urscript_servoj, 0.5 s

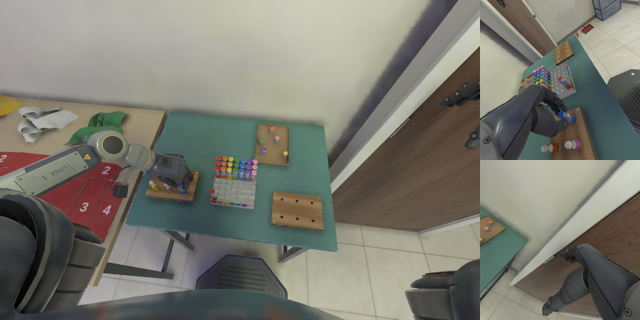R joints 82 75 -54 100 73 -91 8, 450 -420 1211, 0 0 -100, 100 0 0, 96, tips 15 -12 123, 21 106 124, 4 106 125, -13 107 122, -28 104 102. L joints 84 72 -114 106 -80 52 116, 345 225 951, 0 0 -100, -22 97 0, 12, tips 15 -32 125, 24 -60 126, 7 -59 126, -10 -40 66, -22 -39 60. Torso joints 702. Base. Head 7 59. Camera 98 8 1548, 51 6 -86, 12 -99 0
servoj([1.4229, 1.3151, -0.9452, 1.7486, 1.2770, -1.5798, 0.1442]) # right
rq_move(0) # right
set_thumb([0.015, -0.012, 0.123]) # right
set_index([0.021, 0.106, 0.124]) # right
set_middle([0.004, 0.106, 0.125]) # right
set_ring([-0.013, 0.107, 0.122]) # right
set_little([-0.028, 0.104, 0.102]) # right
servoj([1.4690, 1.2556, -1.9951, 1.8503, -1.4047, 0.9023, 2.0210]) # left
rq_move(224) # left
set_thumb([0.015, -0.032, 0.125]) # left
set_index([0.024, -0.060, 0.126]) # left
set_middle([0.007, -0.059, 0.126]) # left
set_ring([-0.010, -0.040, 0.066]) # left
set_little([-0.022, -0.039, 0.060]) # left
set_torso([0.702])
set_base([0.000, 0.000, 0.0000])
set_head([0.1182, 1.0281])

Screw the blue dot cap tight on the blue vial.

servoj([1.4178, 1.3155, -0.9486, 1.7445, 1.2734, -1.5773, 0.1452]) # right
servoj([1.3115, 1.1601, -1.8596, 1.4809, -1.1059, 1.3882, 1.2339]) # left
rq_move(255) # left
set_thumb([0.017, -0.054, 0.117]) # left
set_index([0.022, -0.049, 0.122]) # left
set_middle([0.006, -0.050, 0.121]) # left
set_ring([-0.010, -0.040, 0.063]) # left
set_little([-0.020, -0.040, 0.056]) # left
set_base([0.000, 0.000, 0.0001])
